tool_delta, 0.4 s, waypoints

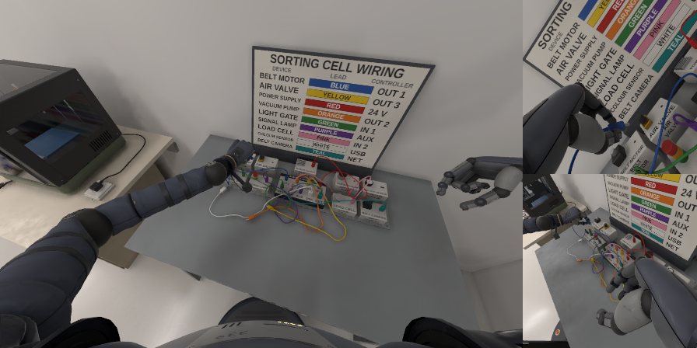R 410 337 214, -64 66 -41, -35 22 91, 16, tips 15 25 124, 15 69 125, 6 43 74, -10 40 66, -22 39 59. L -48 528 528, 10 79 60, -56 55 -62, 2, tips 16 -34 125, 16 -57 126, 6 -45 63, -10 -43 57, -22 -42 51. Base. Head 0 50. Camera 1496, 0 77 64, 100 0 0

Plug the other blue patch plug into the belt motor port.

R500500500500500500501t500500500i500500500m500500500r500500500l501500499 L479475518507490546498t501483494i503517493m500500500r501500500l500500500 B500500500
